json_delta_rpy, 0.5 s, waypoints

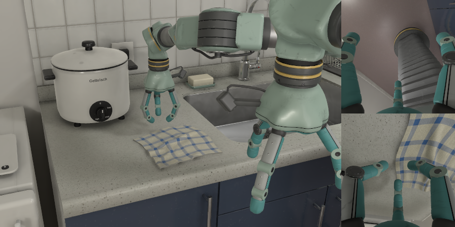R 423 -641 904, 0 1 -100, 22 98 1, 42, tips 0 -29 146, 25 14 146, -25 14 146. L 452 -22 1075, 0 0 -100, 0 -100 0, 142, tips 0 82 147, 71 -41 147, -71 -41 147. Camera 784 371 1398, -33 -85 -41, -93 37 0

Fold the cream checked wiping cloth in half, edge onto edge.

{"right": {"position": {"x": -3.0, "y": -23.0, "z": 2.4}, "rotation": {"roll": -0.4, "pitch": -0.1, "yaw": 16.0}, "index": {"index_x": 0.3, "index_y": 0.3, "index_z": -0.5}, "middle": {"middle_x": 0.0, "middle_y": 0.4, "middle_z": 0.0}}, "left": {"position": {"x": 0.0, "y": 0.2, "z": 0.0}, "rotation": {"roll": -0.1, "pitch": -0.1, "yaw": 0.0}}}
